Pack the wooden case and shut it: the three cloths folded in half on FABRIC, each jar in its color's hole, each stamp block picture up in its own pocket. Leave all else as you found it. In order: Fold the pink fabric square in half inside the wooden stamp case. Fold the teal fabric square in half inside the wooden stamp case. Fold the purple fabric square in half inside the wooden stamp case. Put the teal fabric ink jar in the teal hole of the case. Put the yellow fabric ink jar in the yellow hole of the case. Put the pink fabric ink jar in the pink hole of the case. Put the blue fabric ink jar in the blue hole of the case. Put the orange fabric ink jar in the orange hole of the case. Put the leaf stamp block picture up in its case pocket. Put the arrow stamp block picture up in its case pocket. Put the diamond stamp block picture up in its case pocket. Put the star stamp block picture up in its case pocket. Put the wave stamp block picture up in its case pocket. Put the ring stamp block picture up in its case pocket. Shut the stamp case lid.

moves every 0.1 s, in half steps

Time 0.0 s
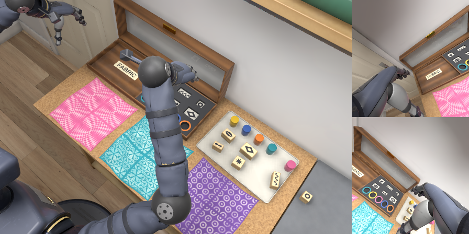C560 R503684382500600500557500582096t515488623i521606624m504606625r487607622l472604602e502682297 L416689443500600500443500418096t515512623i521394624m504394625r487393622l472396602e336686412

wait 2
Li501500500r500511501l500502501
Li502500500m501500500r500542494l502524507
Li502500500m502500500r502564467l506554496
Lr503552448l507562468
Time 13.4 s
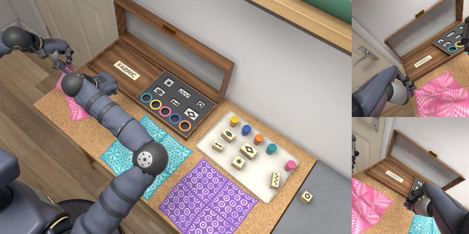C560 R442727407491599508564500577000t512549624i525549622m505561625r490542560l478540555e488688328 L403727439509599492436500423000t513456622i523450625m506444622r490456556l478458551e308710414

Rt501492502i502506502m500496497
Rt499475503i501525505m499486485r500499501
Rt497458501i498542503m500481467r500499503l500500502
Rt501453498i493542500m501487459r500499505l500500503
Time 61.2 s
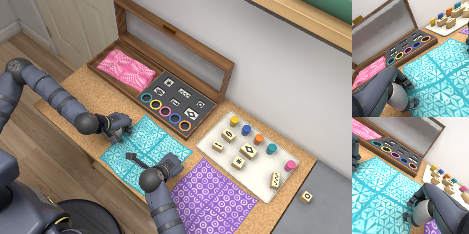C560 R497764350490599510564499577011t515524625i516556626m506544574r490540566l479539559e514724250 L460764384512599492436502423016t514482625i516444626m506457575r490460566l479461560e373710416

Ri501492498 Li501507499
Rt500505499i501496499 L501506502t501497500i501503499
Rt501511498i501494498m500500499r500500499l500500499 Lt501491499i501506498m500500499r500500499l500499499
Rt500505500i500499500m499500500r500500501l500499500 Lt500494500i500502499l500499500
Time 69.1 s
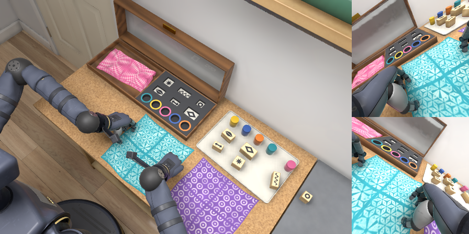C560 R497764350489599508564500577033t514512624i515578626m506544574r490540566l478539560e515723251 L459764384510599490436499423034t514487624i515420625m506457574r490460566l479461560e373710417

Rt501503500 Lt501494500
Rt501504500i500498499 Lt502494500i501507500
hold
Ri500498499 Lt502494500i501507500
Ri500497500
hold
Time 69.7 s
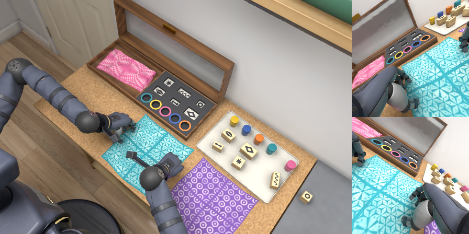C560 R497764350489599508564501577031t515515624i515578625m506544574r490540566l478539560e515723251 L459764384510599490436499423029t516483625i515422626m506457574r490460566l479461560e373710417

R502508499497500502500t501502500 Lt500494500i500502500
R502510499i500496500 Li500501500
R500510500497500502500 Li500500499
Lt499494500i500501500
Lt499494499i500501500
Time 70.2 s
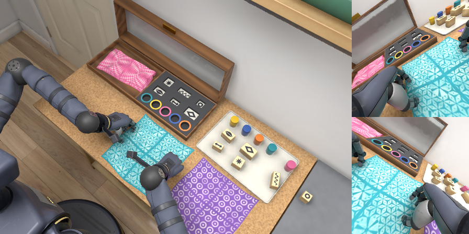C560 R497764350489599508564501577029t515517624i515578625m506544574r490540566l478539560e515723252 L459764383510599490436499423028t515481625i515421625m506457574r490460566l479461560e373710417

R500512497 Lt500497499i500500501
Lt500492498i501507499m500500499
Ri501496500 Lt500487497i501513498m500500497r500500497l501499498
Rt499500500 Lt501484496i502518497
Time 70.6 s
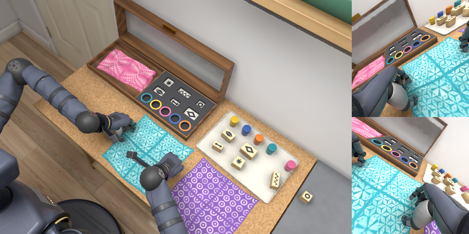C560 R497764350489599508564501577029t515517624i515578625m506544574r490540566l478539560e515723251 L459764384510599490436499423019t515474623i515423625m506456573r490460565l479461559e373710417

R499512498i500495500 Lt501487497m500500497r500500497l501500497
Rt499500500 Lt501490498i501514498m500500497r500500497l500500497
L499510498t500493499i500510498m500500497r500500497
Ri500495501 L499510498t500494499i500508498m500500497r500500497l500500498
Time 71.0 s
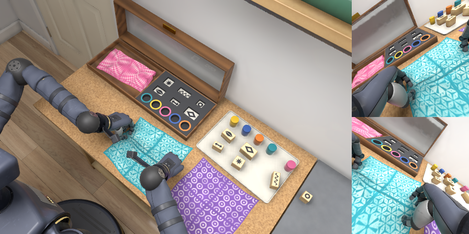C560 R497764350489599508564501577029t515516624i515578625m506544574r490540566l478539560e515723251 L459765384510599490436499423000t516461621i516438623m506457569r490460561l479461555e373710417

R500510497 Lt500494499i501508499m500500497r500500497l500499498
R500512497 L500510500t500493499i501507499m500500497l501499498
Lm500500497r500499497l500499498
Lt500492498i501508498m500500497l500499498
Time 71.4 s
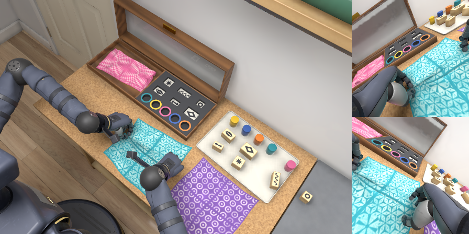C560 R497764350489599508564501577029t515516624i515577626m506544574r490540566l478539560e515723251 L459765383510599490436499423000t517458621i517442623m507457566r490460559l479460553e373710417

Ri500496499 Lt500492497i501509497m500499498
R499512498i501495499 Lr499499499l500499499
Lt500492497m500499499l500499499
Lr499498499
L500512500
Ri500495499 Lt500491497
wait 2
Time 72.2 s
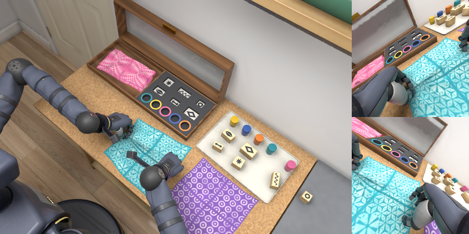C560 R497764350489599508564501577029t515517624i515577625m506544574r490540566l478539560e515723252 L459765383510599490436499423000t516457622i516442623m507455563r490457556l478458551e373710417

hold
Rt501500500
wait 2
R502508499
hold
R499510498
R499510498i500495500
hold
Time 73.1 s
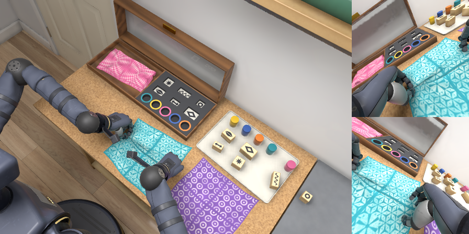C560 R497764350489599508564501577029t515517624i515577625m506544574r490540566l478539560e515723252 L459765383510599490436499423000t516457622i516442623m507455563r490457556l478458551e373710417

hold
R500508497
hold
Ri501496500
R500510500
hold
hold
Ri500497501
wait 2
R499510498
Ri500498500
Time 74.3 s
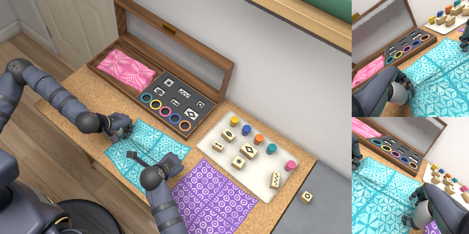C560 R497764350489599508564501577028t515517624i515576626m506544574r490540566l478539560e515723252 L459765383510599490436499423000t516457622i516442623m507455563r490457556l478458551e373710417

Ri500498499
hold
hold
hold
Ri500498500
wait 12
Ri500499500
hold
hold
hold
hold
hold
hold
hold
hold
hold
Rt499506500i500494500
R502508499t500512500i500488500
hold
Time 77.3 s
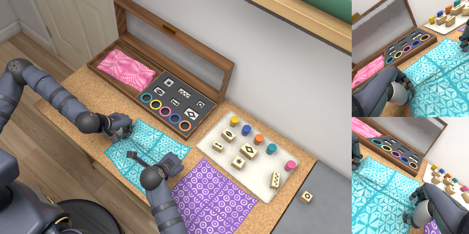C560 R497764350489599508564501577020t515524624i515574626m506544574r490540566l478539560e515723252 L459765383510599490436499423000t516457622i516442623m507455563r490457556l478458551e373710417

R502508499t500511500i500501500
Rt500510500
R499506498t501509497i502485497m500500499r500500499l500500499
R500506500t503523490i505467490m500500497r500500497l501500497
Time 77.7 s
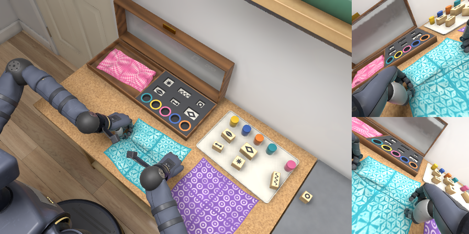C560 R497764350488599507564502577004t516536623i516567625m506544574r490540566l478539559e515723251 L459765383510599490436499423000t516457622i516442623m507455563r490457556l478458551e373710417

Rt505535480i508454479
Rt504531482i505466480m500500497r500500497
Rm500500497r500500497l501501498
R501504502t505529483i506469481m500500497l501500498
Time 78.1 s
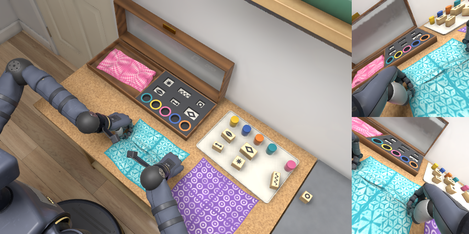C560 R497764350488599507564503577000t514543620i518553621m506544570r490540562l479539556e515723252 L459765383510599490436499423000t516457622i516442623m507455563r490457556l478458551e373710417

Rt507530483i506470482m500500497r500500497l500500498
Rt510523487i504480488m500500497r500500497l500500498
Rt509519489i502487493m500500497l500500498
R501502502t509519490m500500497r500501497l500501498
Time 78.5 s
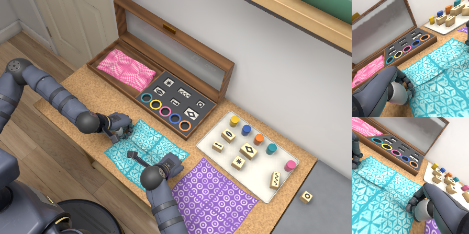C560 R497765350488599506564503577000t510553616i520538616m506544567r490540559l479540553e515723252 L459765383510599490436499423000t516457622i516442623m507455563r490457556l478458551e373710417

R501504502t509516492i502489494m500500497l500501498
Rt508512495i501493497m500500497
Rt507510496i501495498m500500497r499501499l500501499
R500502500i501494496
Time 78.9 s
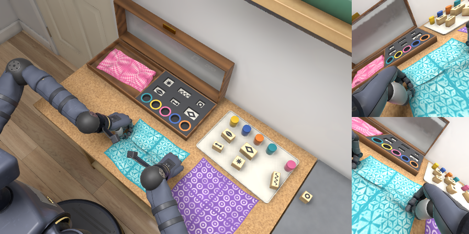C560 R497765350488599506564503577000t510555617i520538617m506545564r490541557l478541551e515724252 L459765383510599490436499423000t516457622i516442623m507455563r490457556l478458551e373710417

R500504500t507509496i501494496r500501499l500501499
Rt507508496i501496497r500502499
Rt507506497i500497499
Rt507503499i500500501m500500499
Rt507500501i499503502
Rt506496503i499505503
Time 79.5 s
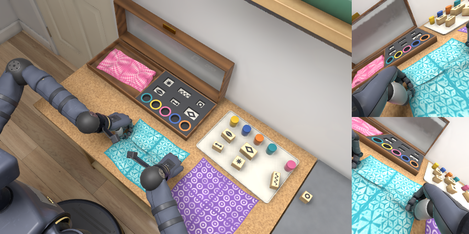C560 R496765350488599507564503577000t509553618i519541619m506546563r490543556l478542551e515724252 L459765383510599490436499423000t516457622i516442623m507455563r490457556l478458551e373710417

Rt506493504i498508504
Rt506491504i498509504
Rt506490505i498510504m500499501r500500501l500500501
Rm500499502r500499502l501499502
Rt507489505i498511504m500499504r500499503l501499503
Rm500499504r500499503l501499503
Rt507488506i498512505m500499505r500499503l500499503
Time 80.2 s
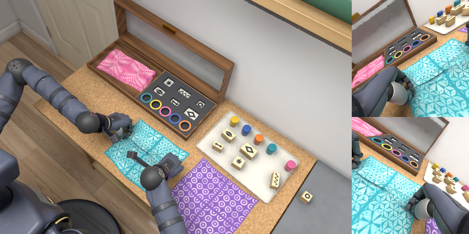C560 R496765350488599507564503577000t509552618i519543620m506544565r490542558l479541553e515724252 L459765383510599490436499423000t516457622i516442623m507455563r490457556l478458551e373710417

R503500500500500500500r500499503l500499503 L501508502
R503494500t507487506m500500504r500499503 L501502502
R501488502t507488505l501500502 L501496502i501510497
R500480500503500500500i498510504m500500503r500500502 L501488502
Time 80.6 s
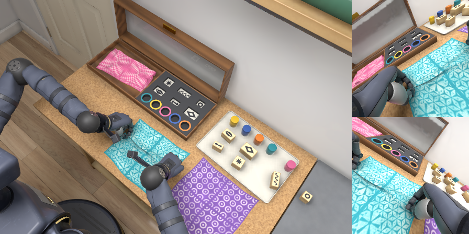C560 R497764350488599507564503577000t508551620i518544621m506544569r490541562l478540556e515723252 L459764383509599490436498423000t516457622i516442623m507455563r490457556l478458551e373710416

R500478500t507485505i498513505m500499504r500499503l500499503 L500482500i502510497
R500480500r500500502l500500502 L499480498t501491497
R498484501m500500502r500500502l500500502 L500482500
R498488501i498511503m500501501 L500488503t500490497
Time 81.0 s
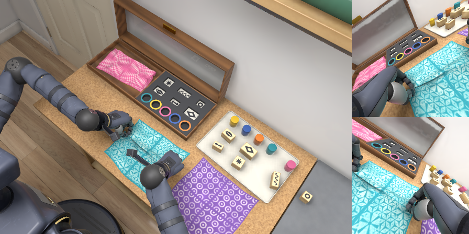C560 R497760350488599508564502577000t508547621i518546622m506543573r490540565l479539559e515723252 L460760383509599490436498423000t516457622i517443624m507455563r490457556l478458551e372708416

R500494500 L498494501i501510496
R500498500m500500501 L500498500
Lt500490496i501511496
Ri498512504 L500500500i502511496
Rt506489503
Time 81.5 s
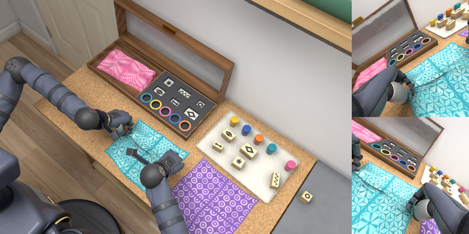C560 R497759350488599508564502577000t508546621i518546622m506543574r490541566l479539560e515722252 L460760384509599490436498423000t516456622i516443624m507455563r490457556l478458551e372708416

Ri499512504
Rt506487503i499514504
Rt505480503i498522504
Rt502479501i499521501
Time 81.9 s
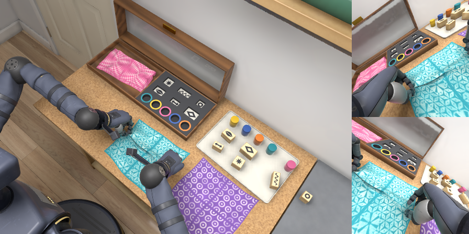C560 R497759350488599508564502577009t513530624i516564626m506543574r490541566l479539560e515722252 L459760384509599490436498423000t516456622i516443624m507455563r490457556l478458551e372708416

Ri499517500
Rt501490500
hold
hold
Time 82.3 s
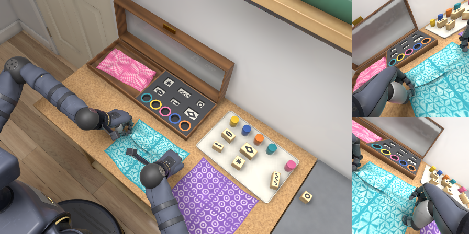C560 R497759350488599508564502577029t514517624i516578626m506543574r490541566l479539560e515722252 L459760384509599490436498423000t516456622i516443624m507455563r490457556l478458551e372708416

Ri499499500
Rt501501500i499499499
Rt501501500
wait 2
R500504500
R500510500
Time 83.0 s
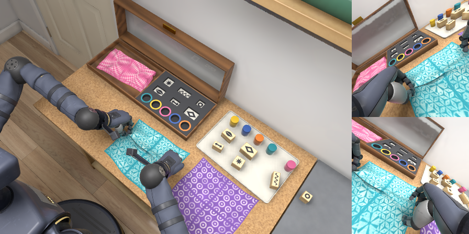C560 R497759350488599508564502577027t515517624i515576625m506543574r490541566l479539560e515722252 L459760384509599490436498423000t516456622i516443624m507455563r490457556l478458551e372708416

R498516501502500499500
R500518503
R500516503
R501510502499500498500
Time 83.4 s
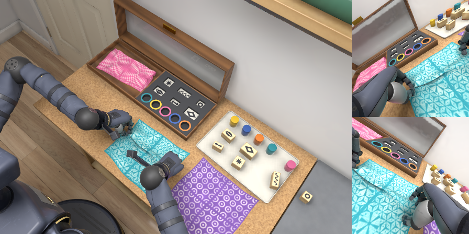C560 R497763351489599508564501577027t515517624i515576625m506543574r490541566l479539560e515723252 L459760384509599490436498423000t516456622i516443624m507455563r490457556l478458551e372708416

R500506500
R500502500
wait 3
R500502500
hold
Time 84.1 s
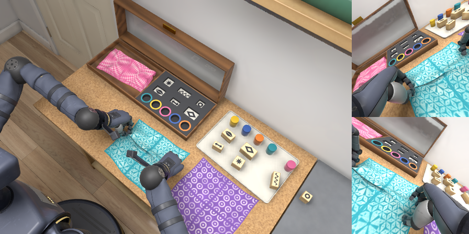C560 R497763351489599508564501577027t515517624i515577625m506543574r490541566l479539560e515724252 L459760384509599490436498423000t516456622i516443624m507455563r490457556l478458551e372708416

hold
R498502501
R498504501
R498506501
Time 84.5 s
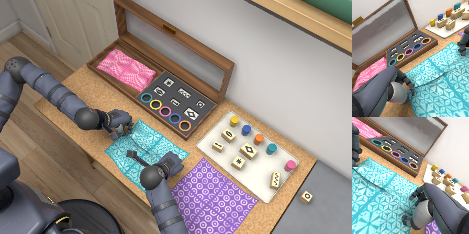C560 R497764351489599508564501577027t515517624i515576625m506543574r490541566l479539560e515724252 L459760384509599490436498423000t516456622i516443624m507455563r490457556l478458551e372708416

R499506498
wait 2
Ri500499501
hold
R500506500
Rt500504500i500494500
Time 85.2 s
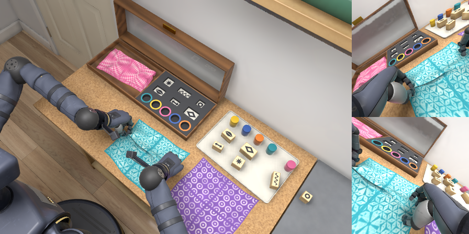C560 R497764351490599509564500577027t515518624i515576626m506543574r490541566l479539560e515724252 L459760384509599490436498423000t516456622i516443624m507455563r490457556l478458551e372708416

hold
R499504498t500504500i500494500
Rt500504500i500493499
R499506498i500493499
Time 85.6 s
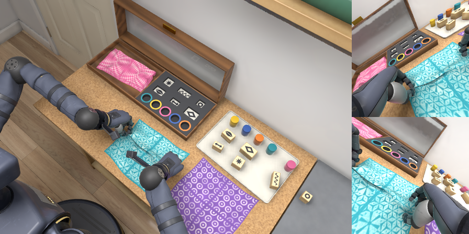C560 R497764351490599509564500577021t515522624i515573626m506543574r490541566l479539560e515724252 L459760384509599490436498423000t516456622i516443624m507455563r490457556l478458551e372708416

Rt500504500i500493499
hold
Rt500504500i501495500
R500504500t500505500
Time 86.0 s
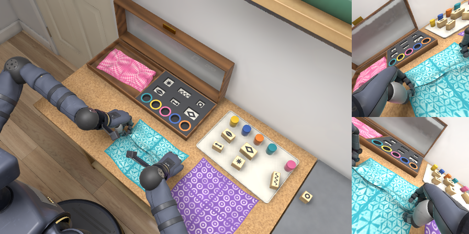C560 R497764351489599508564500577017t515524625i515568625m506543574r490541566l479539560e515724252 L459760384509599490436498423000t516456622i516443624m507455563r490457556l478458551e372708416

Ri500495500
Rt500505500i500495500
Rt499505500i500494500
R499502498t500505500i501493500
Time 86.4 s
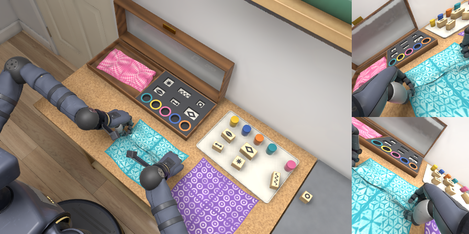C560 R497764351490599508564500577010t515530625i515566626m506543574r490541566l479539560e515724252 L459760384509599490436498423000t516456622i516443624m507455563r490457556l478458551e372708416

R499504498t500505500i501492500
Rt500505500i501492499
Rt500505500i501491499
Rt500505500i501491499
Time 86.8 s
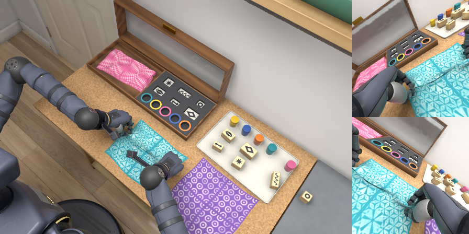C560 R497764351489599508564500577001t515535625i516558626m506543574r490541566l479539560e515724252 L459760384509599490436498423000t516456622i516443624m507455563r490457556l478458551e372708416

R499502498t500506500
Rt500506500i501493499
Rt500507499i501493498
Rt499509499i501492498
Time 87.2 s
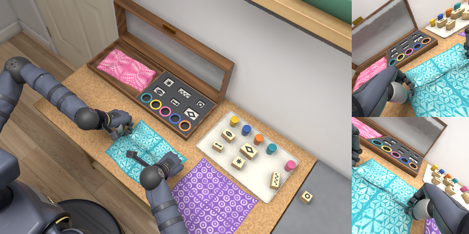C560 R497764351489599508564501577000t515537626i516555626m506543574r490541566l479539560e515724252 L459760384509599490436498423000t516456622i516443624m507455563r490457556l478458551e372708416

Rt500508498
Rt501514495i502487496m500500497r500500498l500500498
Rt501519493i503481493r500500497
Rt501520493i503481493m500500497l501500497
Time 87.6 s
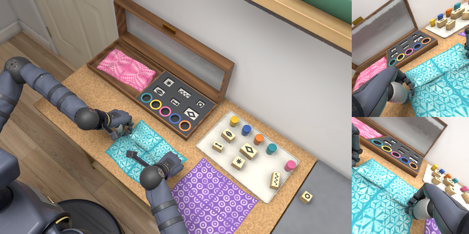C560 R497764351489599508564501577000t515539625i516555626m506543572r490541564l479539558e515724252 L459760384509599490436498423000t516456622i516443624m507455563r490457556l478458551e372708416

Rm500500497r500500497
Rm500500497r500500497l501501498
Rm500500497l500500498
Rm500500497r500500497l500500498
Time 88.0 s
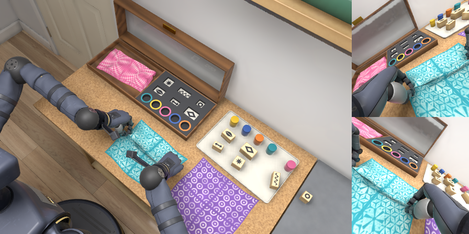C560 R497764351489599508564501577000t515540625i516555626m506543569r490541561l479540555e515724252 L459760384509599490436498423000t516456622i516443624m507455563r490457556l478458551e372708416

Rm500500497l500500498
Rm500500497r500501497l500501498
Rm500500497l500501498
R500504500r500501498l500501498
Rm500501498
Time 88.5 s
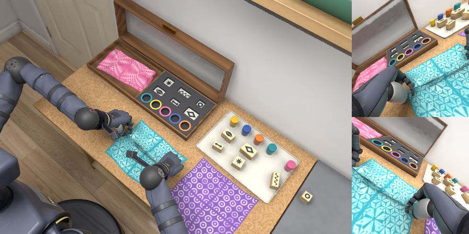C560 R497764351489599508564501577000t515540625i516555627m506544564r490541557l478541552e515724252 L459760384509599490436498423000t516456622i516443624m507455563r490457556l478458551e372708416

R500502500r499501499l500501499
Rm500501499
Rr499501499
Rr500501499
hold
hold
hold
hold
hold
R500504500
hold
R500502500
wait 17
R500496500 L500494500
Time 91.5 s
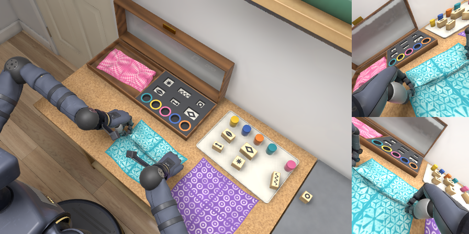C560 R497764351489599508564501577000t515540625i516555627m506545563r490543556l478542551e515724252 L459760384509599490436498423000t516456622i516443624m507455563r490457556l478458551e372708416

R500490500 L500488500
R501480502i503481493 L500480500
R498472501 L500474500
R498466501 L500466500
